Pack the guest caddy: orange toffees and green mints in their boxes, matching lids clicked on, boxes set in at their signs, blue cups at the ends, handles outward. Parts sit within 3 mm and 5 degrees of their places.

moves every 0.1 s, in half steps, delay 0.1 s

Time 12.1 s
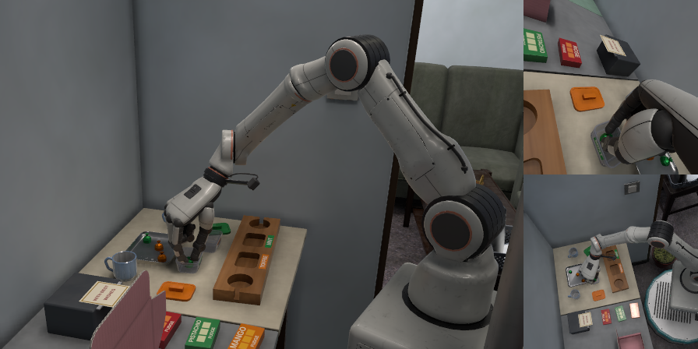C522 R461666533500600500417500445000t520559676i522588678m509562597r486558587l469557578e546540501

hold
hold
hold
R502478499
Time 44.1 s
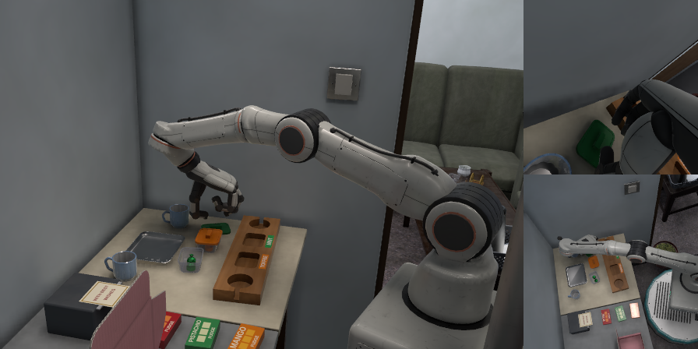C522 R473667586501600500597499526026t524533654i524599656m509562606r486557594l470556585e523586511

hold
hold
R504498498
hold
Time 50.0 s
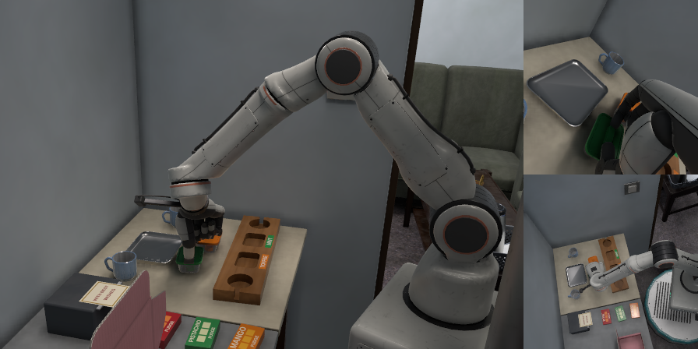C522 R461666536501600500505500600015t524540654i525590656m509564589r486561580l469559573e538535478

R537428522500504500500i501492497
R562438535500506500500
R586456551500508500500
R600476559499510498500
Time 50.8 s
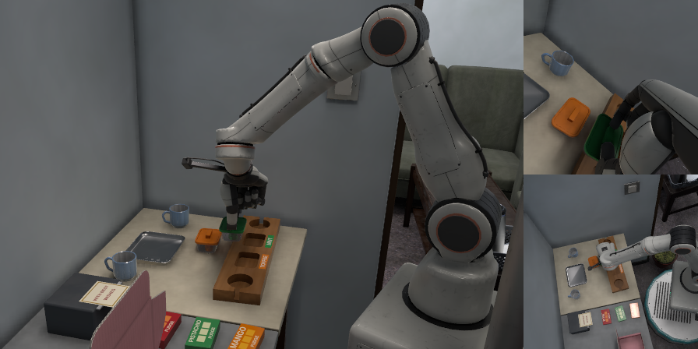C522 R495653556500600499516501599015t524540655i525589656m509564589r486561580l469559573e560523481

R547514526
R522510512502502499500
hold
hold
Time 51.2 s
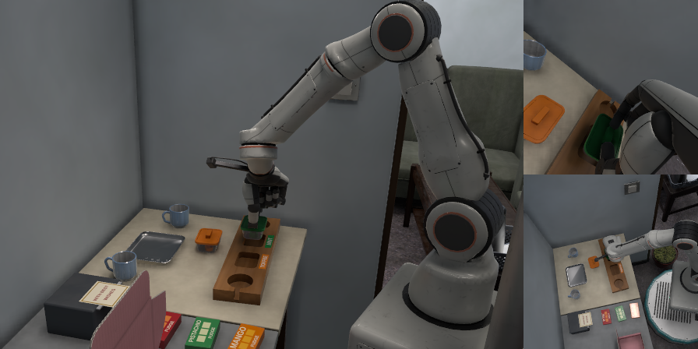C522 R501656560500600499518501598015t524540655i525589656m509564589r486561580l469559573e562523482

hold
hold
R502512499
R504528498499500503500
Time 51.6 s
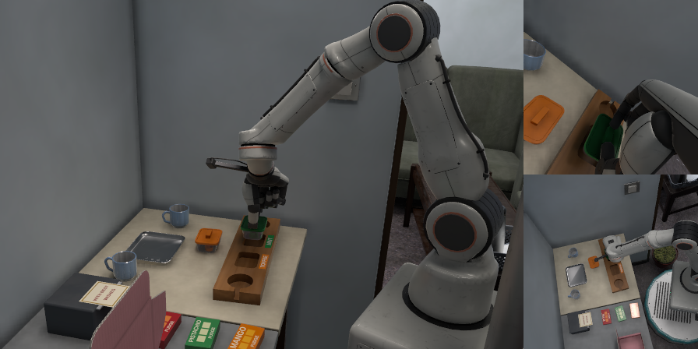C522 R501656560500600500518500598015t524540655i525589656m509564589r486561580l469559573e561523482

R504532498
R504526498
R504518498
R502512499
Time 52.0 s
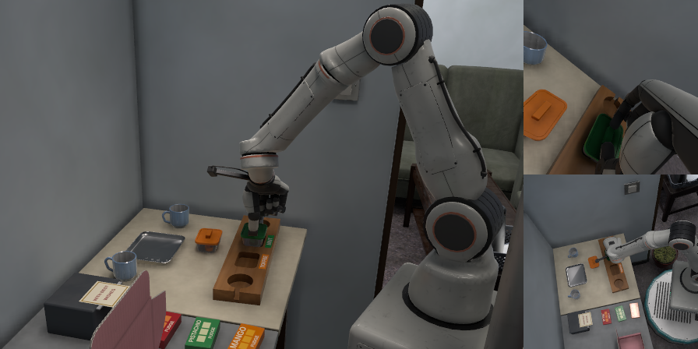C522 R501662560499600499518501598015t524540655i525589656m509564589r486561580l469559573e559525485

R502506499
hold
hold
hold
hold
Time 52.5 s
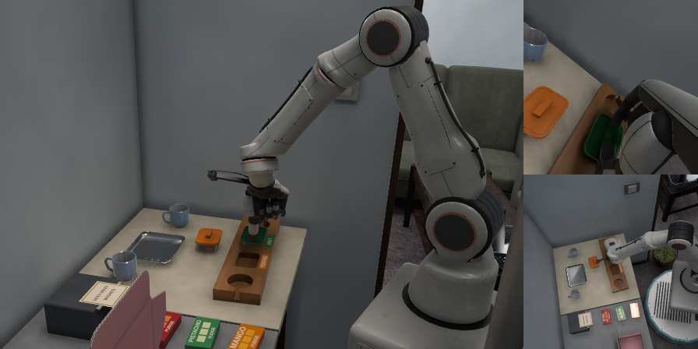C522 R501664560499600499518501598015t524540655i525589656m509564589r486561580l469559573e558525485

hold
R501498497t500507498
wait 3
Rt500504499i501496499
R502496499t501500500i500499500
Rt500499500i500501500
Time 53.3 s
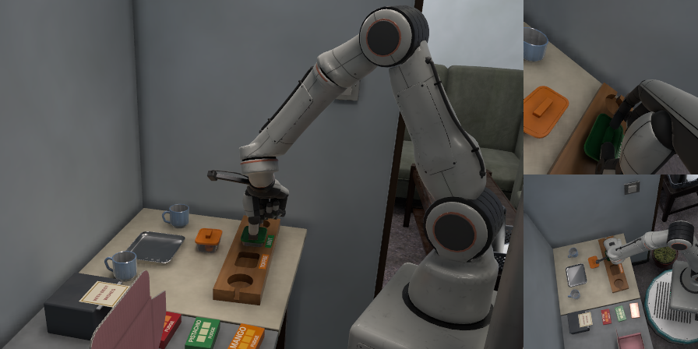C522 R501663560499600499518501598016t524539655i525590656m509564589r486561580l469559573e558525485

R500494500t500498500i500502500
R494482500t500498500i500502500
R478470500500498500500t500501500i500499500
R445474503t499496500i499506500m500498507r500499502l501497504
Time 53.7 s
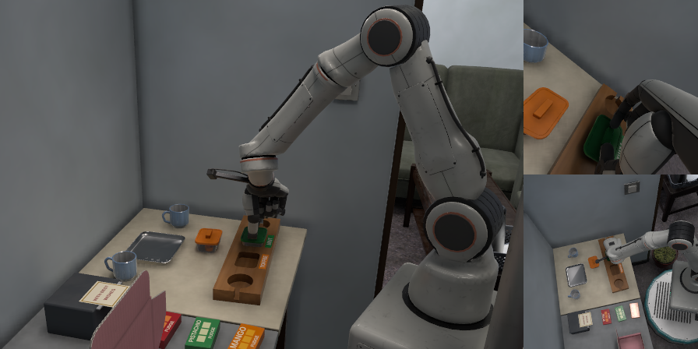C522 R500661560499600499518501598019t524538655i525592657m509564589r486561580l469559573e559524484

R412486506500498500500t499495500i499508500m500497510r500497509l501496505
R390498506501496497500m500498511r500498506l500499506
R392506505m500500509l500499504
R417516503r500500503
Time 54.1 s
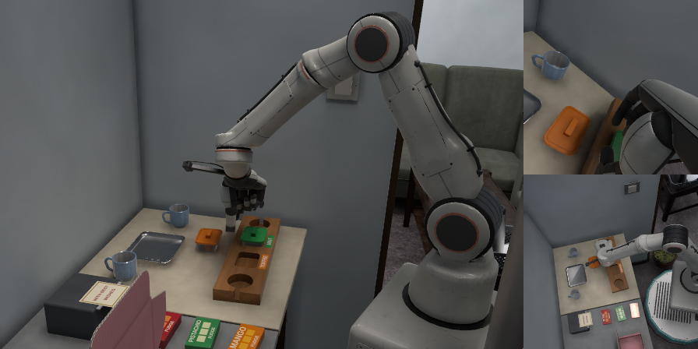C522 R477659561501600499516500599026t523533655i524599657m509561601r486558587l469556579e547532487

R451522503501498502500m500501504l501500502
R479516502502498504500r500500503l501500502
Rr500500503l501500502
Rr500500503l500500503
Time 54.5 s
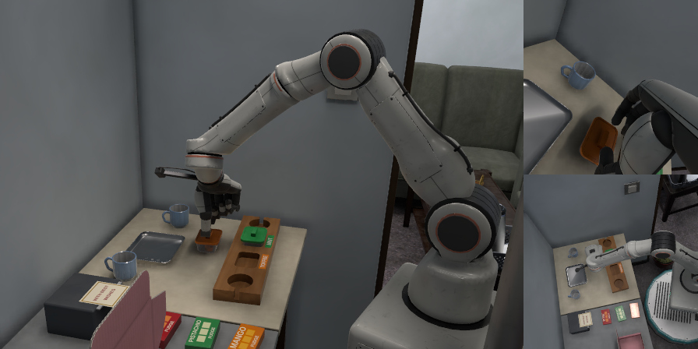C522 R470662562501600500515500599027t523533655i524599657m509562605r486558590l470556582e542536488

Rr500500503
R502498499r500499502l501500502
Rl501500501
R502506499
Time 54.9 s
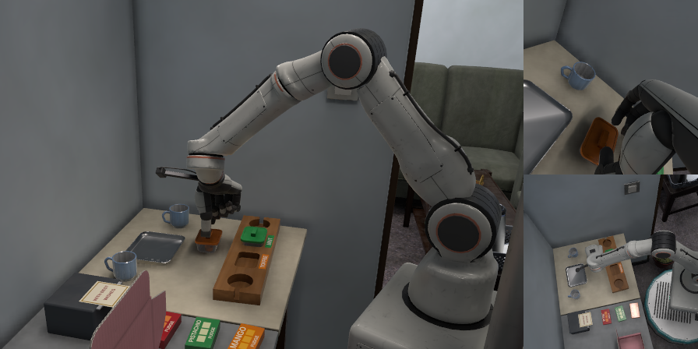C522 R470662561500600500515500599027t523533655i524599657m509562605r486557593l470556584e542536488

R504518500
R504524500500498500500t501508500i501494500
R502520499t501513499i501489500
R502512499t501513499i501488500
